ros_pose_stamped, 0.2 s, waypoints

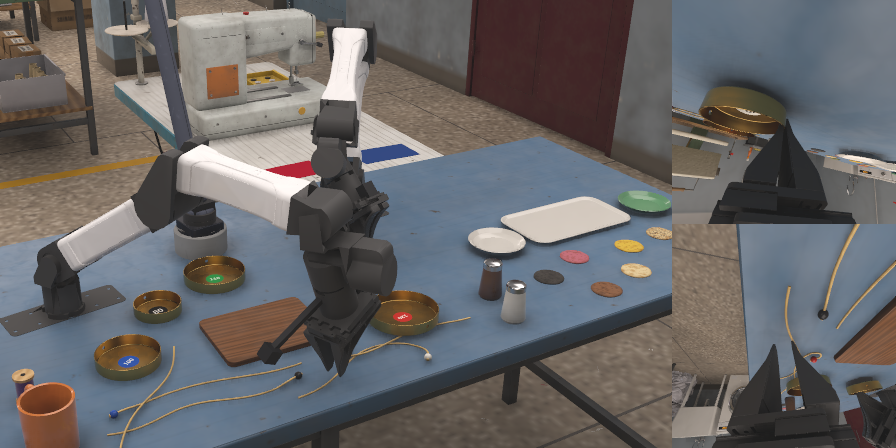R 503 -67 32, -8 34 -94, -97 -24 -1, 20. L 243 199 22, 64 11 -76, -27 96 -8, 2. Camera 1367 -749 782, -71 56 -43, 61 79 1
right_pose: {position: {x: 0.5031, y: -0.0675, z: 0.0318}, orientation: {x: -0.777, y: 0.604, z: 0.138, w: 0.112}}
right_gripper: {position: 0.0200}
left_pose: {position: {x: 0.2431, y: 0.1986, z: 0.0220}, orientation: {x: -0.144, y: 0.927, z: 0.008, w: 0.347}}
left_gripper: {position: 0.0021}

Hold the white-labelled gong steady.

right_pose: {position: {x: 0.5030, y: -0.0674, z: 0.0318}, orientation: {x: -0.777, y: 0.604, z: 0.137, w: 0.113}}
left_pose: {position: {x: 0.2426, y: 0.1994, z: 0.0201}, orientation: {x: -0.148, y: 0.927, z: 0.010, w: 0.345}}
left_gripper: {position: 0.0000}
